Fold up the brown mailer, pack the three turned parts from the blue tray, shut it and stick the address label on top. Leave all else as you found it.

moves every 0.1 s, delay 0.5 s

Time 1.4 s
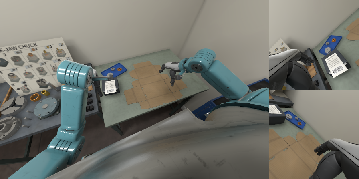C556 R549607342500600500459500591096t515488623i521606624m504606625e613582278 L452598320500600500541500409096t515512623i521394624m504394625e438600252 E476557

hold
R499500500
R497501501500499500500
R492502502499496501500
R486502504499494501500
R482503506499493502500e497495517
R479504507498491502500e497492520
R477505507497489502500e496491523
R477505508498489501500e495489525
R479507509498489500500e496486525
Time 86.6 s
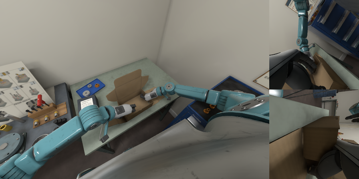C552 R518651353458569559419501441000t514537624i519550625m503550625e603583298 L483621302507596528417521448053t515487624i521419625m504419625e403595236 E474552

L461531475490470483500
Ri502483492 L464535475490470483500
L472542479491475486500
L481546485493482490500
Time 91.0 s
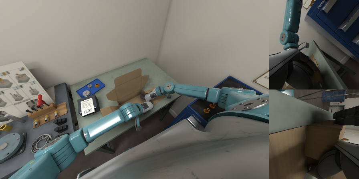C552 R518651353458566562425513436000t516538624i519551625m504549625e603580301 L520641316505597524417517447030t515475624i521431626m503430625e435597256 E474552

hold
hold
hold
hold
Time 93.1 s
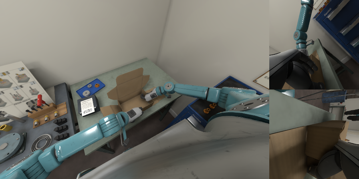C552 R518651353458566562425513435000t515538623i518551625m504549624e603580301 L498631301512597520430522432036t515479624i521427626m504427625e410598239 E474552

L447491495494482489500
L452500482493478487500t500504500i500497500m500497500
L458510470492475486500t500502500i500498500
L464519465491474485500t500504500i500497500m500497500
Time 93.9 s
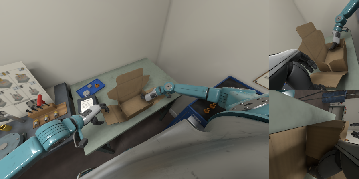C552 R518651353458566562425513435000t515538623i518551625m504549624e603580301 L455622295532593515481522404049t515485624i521421626m504421625e387587206 E474552

L523509519500501501500e516521520
L520495516504508505500e505508521
L514489512508515508500
L509486510510520510500
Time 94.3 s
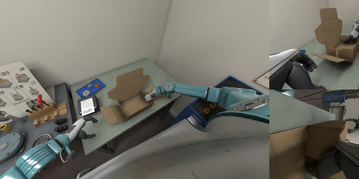C552 R518651354458566562425513435000t515538623i518551625m504549624e603580301 L446634286543589517513513402054t515487624i521419626m504418625e390589193 E474552

L508486509510522510500
L509487511511523508500
L510488514511523506500
L511488515511523506500
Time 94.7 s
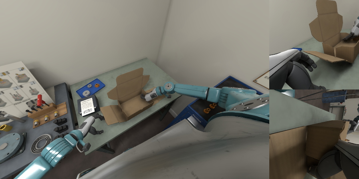C552 R518651353458566562425513435000t515538623i518551625m504549624e603580301 L454637293540590518503518402054t515487624i521419626m504418625e393593201 E474552

L512489515511524506500
L514489517511524506500
L516490519510523506500
L516492518508519505500
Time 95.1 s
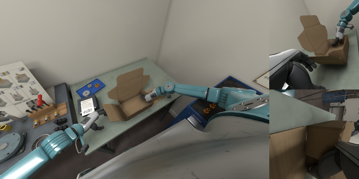C552 R518651353458566562425513435000t515538623i518551625m504549624e603580301 L457632297535591520473530408054t515488624i521419626m504418625e387586211 E474552

L514494515506515503500
L515495513506513502500
L515496516504509503500
L519498520
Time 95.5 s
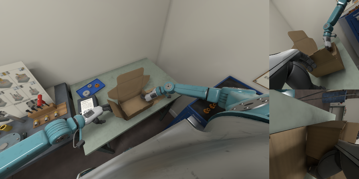C552 R518651353458566562425513435000t515538623i518551625m504549624e603580301 L463627305535591523439540432054t515488624i521419626m504418625e382574229 E474552

L523504520500501500500
L524510517501500499500
L522518515502500497500
L518525512504500494500
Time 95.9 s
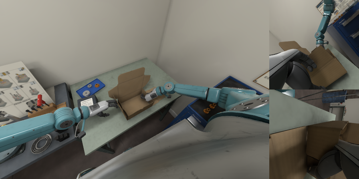C552 R518651353457566562425513435000t515538624i518551625m504548624e603581301 L468625310536590524427543447054t515488624i521419626m504418625e385556249 E474552

L512522509504500495500i500496500
Li500497500
Li500499500
Lm500499500
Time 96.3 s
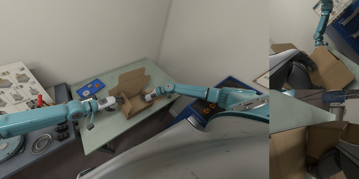C552 R518651353457566562425513435000t515537624i518551625m504548624e603581301 L477627317536590525426544449052t515488624i521422625m504419625e393562256 E474552

hold
L501502502499500502500t501499500i500503500m500501500
L504506504495500507500t501495500
L507508505491500514500t501488499i500507499m500504500
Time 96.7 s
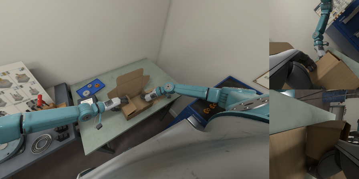C552 R518651353458566563425513436000t515538624i518550625m504548624e603580301 L481633320541587529429550451054t515488624i521418625m504419625e397564259 E474552

L507507504490500518500t501477496i500513498m500508499
L502506502492498520500t502476495i500514498m500508499
L502506503497497520500t502483497i500508499m500505499
L503507504500497519500t501489498i500506499m500504500
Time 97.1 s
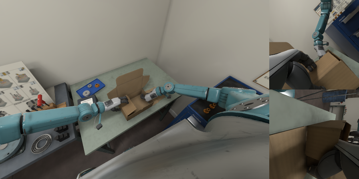C552 R518651353458566563424513436000t515538624i518550625m504549624e603580301 L482634320538589527427546450052t515486624i521420626m504419625e398565260 E474552

L502508504503498517500
L501509504505499515500t501489498i500506499m500504500
L500509503507499514500t501487497i500506499m500504499
L500508502508500513500t501486497i499507499m500504500
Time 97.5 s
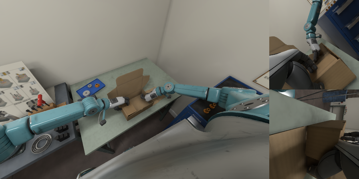C552 R518651353458566563424513436000t515538624i518550625m504548624e603580301 L482637321515597517419522445032t515475623i521429624m504427624e402574258 E474552

L500508503510500513500t501485497i499508499m500504500
L499510503512500512500t501486496i499509498
R500509497503497503500 L499512503515499510500t502485496i500510498m500504499e507517492
L499514504518499509500t501490497i500505499e508521488
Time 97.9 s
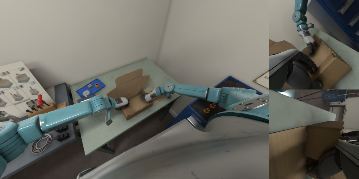C552 R518651353459566563424513436000t515538624i518551625m504548624e603580301 L481640321492597521418505443027t515473623i521432624m504430624e407577260 E474552

L500516504518500511500t500499500i500499500m500499500
L500517502516500512500t500506502i500494502m500496502
L500513501510500508500t501499501i500500501m500498502
R500509497 L499506500t502489498i500508499m500503500
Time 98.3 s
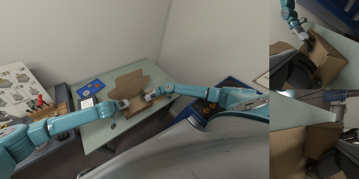C552 R518651354459566563424514437000t515538624i518551625m504548624e603580301 L479642322475590535418500443016t515467622i521437623m504435624e409582258 E474552

L497502500t503476491i500517495m500508497
L496502499t504468485i499524491m500512495
L497501499
L497501499t504469485i499525490m501512495
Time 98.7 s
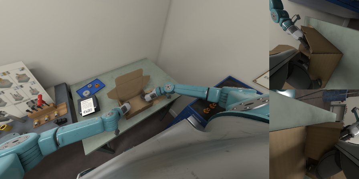C552 R518651353459566563424514437000t516538623i518551625m504548624e603580301 L478647323462575555418501442023t515471624i521432625m504433625e414590254 E474552

L496501500t504471486i500524491m501512496
L498501500t503472487m501511496
L500500500m500510497
hold
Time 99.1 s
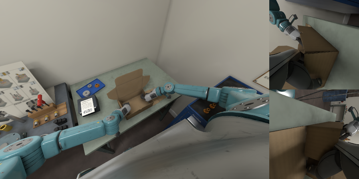C552 R518651353459566563424514437000t516538623i518551625m504548624e603580301 L478647323463574556418502443016t515466623i520434625m504435624e413590253 E474552

Lt503474488i499519493m500511496
hold
hold
hold
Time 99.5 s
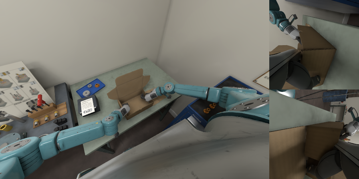C552 R518651353459566563424514436000t516538623i518551625m504548624e603580301 L477647323462574556418501443004t516460621i521442623m505440623e412590253 E474552

L499502502
L499505503500500500500
L499507504500501499500
L499510504500501499500
L499513505500501499500
L498516506500501499500t505472485i499518491m501509496
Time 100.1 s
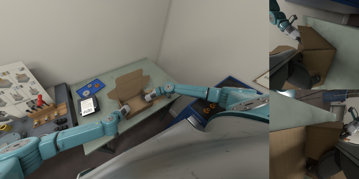C552 R518651353459566563424514436000t516538623i518551625m504548624e603580301 L477647322462574556418501443004t516459622i521442624m504440624e412590253 E474552

L498518507500501499500
L498519507499501499500
L498518507499502499500
L498516506
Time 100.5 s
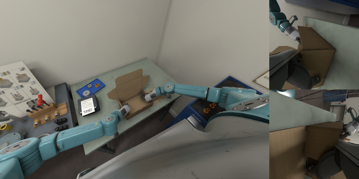C552 R518651354459566563424514436000t516538623i518551625m504548624e603580302 L477648323465574557417504444003t514461622i521443624m504441623e412591252 E474552

hold
hold
hold
Rt501512496i501491497m500497499 L498511505499501502500t508471487i499511495m500504499
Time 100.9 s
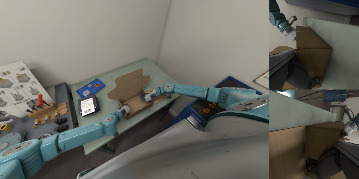C551 R518651354459566563424514436000t516538623i518551625m504548624e603580302 L477651325467574559416506446003t511463622i521446622m505444622e412592252 E474552

R500508498t501500500i500499500m500499500 L498508505498501504500t508474488i499510496
Rt500499500i500501500m500501500 L498506505498501504500t507475489i499509496m500503499
R499507497t500499500i500501500m500502500 L498503505498501504500t507477490i499509497
R495503494t500499500i499503500m500503500 Lt507478491
R491499490t500499500i499503500m500504500
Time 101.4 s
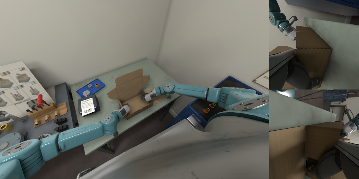C551 R518651354459566563424514436000t516538623i518551625m504548624e603580302 L477651325468574558416506446003t510463622i521446622m505444622e412591252 E474552

R488495488t499493499i500515500m500512500 Lt506480492i499510496
R488490488t498499499i501508499m500507500 Li499509496
R496479489t498495499i503511498m500510501 Lm500503499
R507469491500501501500t498495500i503503500m500506501 Lt505480492
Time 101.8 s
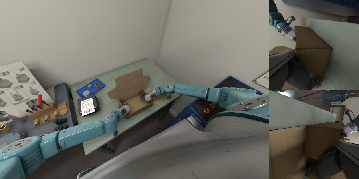C552 R518651353459566563424514436002t516534624i518552626m504549624e603580301 L477650325465574557415500447004t512463622i521444623m505443623e413589254 E474552

R517465496494505501500t499491501i502506501m500510501
R522467501487509502500t500495501i501503501m500506501
R525473508479514502500t501495500i501505500m500507500
R527480513474518502500t501499500i501503500m500503500 L498503500500500499500
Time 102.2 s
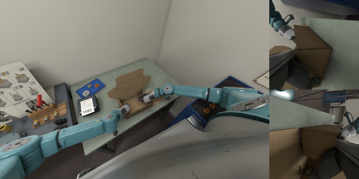C552 R514648348456564563425513435017t516529624i518563625m504558624e605577301 L477650325464574557415500447004t512463622i521444623m505443623e413589253 E474552

R527485518472520502500t500498500i500504500m500505500 L493503499502498496500
R527490519471520502500t500499500i500503500 L487503497505497492500e488507483
R526493520471520503500t500498500i500504500m500504500 L484503496506497490500t505482493
R526495520471521503500t500499500 L483503495506497490500t506481493i500512496m500507498
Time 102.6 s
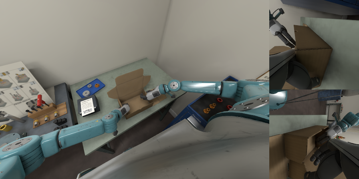C552 R522634347461571559419505441032t515521624i520569625m504568625e613564300 L477650325464574557415500447004t511463622i520444623m505443623e413589253 E474552

R527497519471521502500t500497500i500503500m500503500 L483502496506497490500
R527499519471520502500t500498500e494501507 L485502495506497490500
R527501519472520502500t500497500i500503500m500503500 L490503497504498493500
R527503520472520502500 L496503498t507479492i499509496m499508497
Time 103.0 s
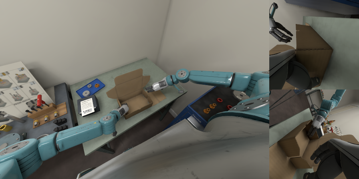C552 R533629353472589535406483469039t515519624i521573625m504573625e614559301 L473650324468574559417509445004t511462622i521444623m505441623e408591248 E474552

R528506519471520501500t500497500i500503500m500503500
R528507520471520502500 L499503500
R529507520471521502500t500496500i500503500m500504500
R527509518473520501500
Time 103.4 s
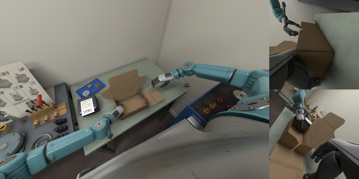C552 R545628360474597503404474507045t515517624i521577625m504576625e612560304 L468650323476573564422524443004t510462623i522446623m505441624e405595238 E474552

R515520510483512500500
R501532501
R489536493
R482531489
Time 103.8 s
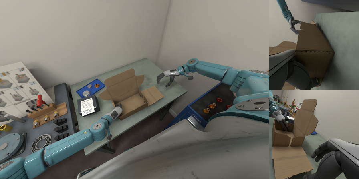C552 R556629366467590472412482544050t515514624i521580625m504579625e605566309 L467650323477573564422526443004t510462623i522445623m504441624e405595238 E474552

R474520486
R471510484e514499490 L499503500500500501500
R478502487 L500503501498500504500
R485498490 L504503502496500507500
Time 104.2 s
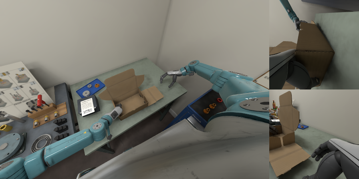C552 R560638369461582459420491559055t515512624i521581625m504582625e595574313 L467650323477573564422526443004t510462623i522445623m504441624e405595238 E474552

R490497494m502505501 L506503502495501509500t510478491m501508496
R490499493m502507502 L506503502494501509500
R489500492m502508502 L506503503493501509500
R489500492m503510503 L507503503493501509500
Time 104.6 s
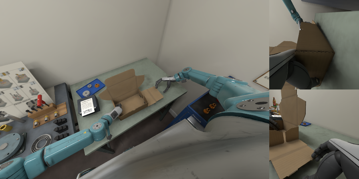C552 R551645363462583460420492559053t515512624i521581625m503579624e599574309 L466650323475573564422524442004t509463623i522447623m504442624e404594239 E474552

R490502492m503511504 L507505502493501509500i499507497m500505498
Rm503513504 L507507502493500508500t507476491m500504499
Rm503514504 L507507503494499506500
Rm503515505
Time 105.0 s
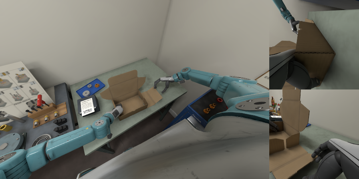C552 R548643363461584461421491560052t515512624i521581625m503576623e601572308 L467650323466574558420509441004t510464623i521447622m504444623e406591246 E474552

R494509494497497500500m503516505
Rm502517505
Rm502518504
Rm501518504
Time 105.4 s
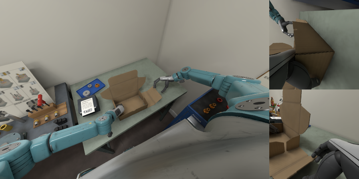C552 R547641363461584462421490561052t515512624i521581625m504576623e603572309 L467651324459574554418496444004t510463623i521446623m504443623e407588251 E474552

Rm501519504
R497507497m501520504 Lt509469485i499515493m500507497
R507503504m500520503 Lt510467483i499516492m500508496
R518499510499498499500m501512500 L504505502498497502500t510466483
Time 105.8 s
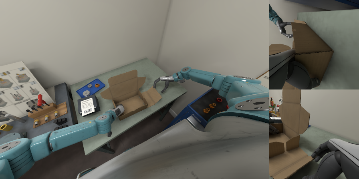C552 R548641363460583462422490561053t515512624i521581625m505578624e603572309 L467651324460574554417496444004t510464623i521446623m504444623e407588252 E474552

R526498509502499498500i498495500m501506499 L499504499500500500500
R529502502505501498500i498494500m502502499 L496504496501502497500
R528509494506503498500i499498500m500493499 L496504496502501494500
R522515487506504498500m499488498 L496504496503500492500e492504487
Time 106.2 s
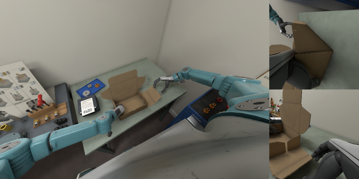C552 R548641362460583461421491561060t515512624i523585625m504588628e602572309 L467651324459574554418495443003t510464623i522446623m504444623e408588252 E474552

R513520483505503498500i500501500m499489498 L496504496504500490500
R506519485 L497504497504500489500t508468484i493515493m501511496
R501511492502500499500 L497504498504500489500
R495503496501500500500m500499500 L497503498504500491500i495516492m501513494
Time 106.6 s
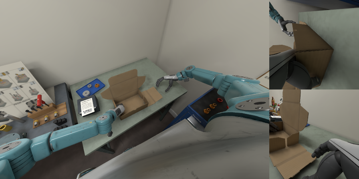C552 R558642364462585464421490561062t515511624i521581625m505595627e604571306 L467650323462573556417499444003t512463623i526446623m504443623e406589248 E474552

R486500493 Li500518491
R479500490
R477501489
R481499491501499500500 L500503500499500501500i496516492
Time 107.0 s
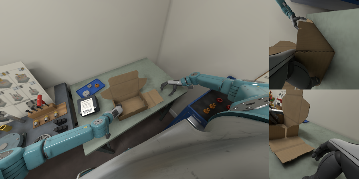C552 R563649359462588471423488563056t515511624i521581625m504583625e608572301 L466651323472575561418515444003t509461622i521445623m504441624e403592242 E474552

R488497494502496500500i501501500 L501503500497500505500i495513493
R493496497503494501500i502503500 L504504500496501508500
R495496498503493501500 L505504501495501509500
R495496498504492501500i502504500 L506503501495501509500
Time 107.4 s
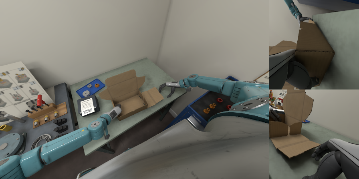C552 R557649355462588471423487563056t515511624i521581625m504582625e610571300 L466650323477574563419521445002t510462622i525447623m504441624e403593239 E474552

R496495499504492501500i502504500 L506503501495501509500
R497496499504492501500 L506505502495501509500
R497496499504493500500 L506507502494500510500
R498496499503494500500i502501501 L504508501495499509500t510468484i496516492
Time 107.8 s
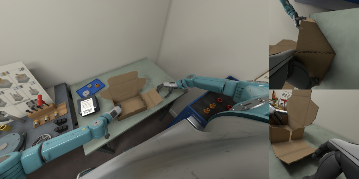C552 R554647354463589474420484558055t515511624i520580625m504582625e610570300 L465651323469574559418511444002t509462623i524447623m504442624e403590244 E474552

R499498500 L502508500
Lt509467483m501509496
L500508499497499502500
Ri500499500 Le505499505
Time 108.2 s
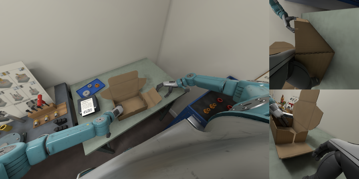C552 R553645354464590476416480550056t515511624i521583625m504582625e610570300 L466651323462573556417499445003t510462623i524446623m504443624e406588250 E474552

hold
Ri499499499
R499500501501498500500
R497498502505491502500
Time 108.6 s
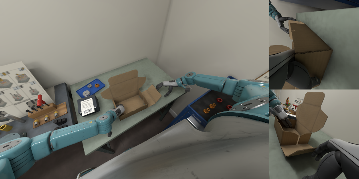C552 R552644354465591476414479546056t515511624i522583626m504582625e610569301 L467651324459572555417494445003t511462623i524445623m505443624e407587252 E474552

R494496503509482504500
R492495503511476505500
R491494503512475505500
R489492503512475506500
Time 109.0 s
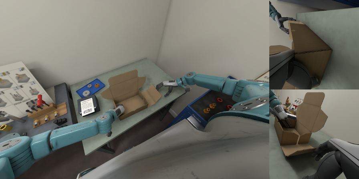C552 R552644354465591476414479546056t515511624i522582625m504582625e610570301 L467651324459572555416494445003t511462623i524445623m505443624e407587252 E474552

R486489502512476507500
R483487500511476507500
R481486499510477506500
R478486496508482505500
